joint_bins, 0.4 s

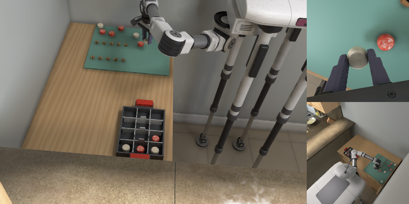R joints -46 108 85 126 72 83 -124, 600 -125 88, -1 -1 -100, 70 -71 0, 31. Torso joints 598. Base. Camera 602 1287 1140, -4 -68 -74, -100 -3 8

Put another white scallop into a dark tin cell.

72 119 119 140 131 136 171 69 127 128 128 128
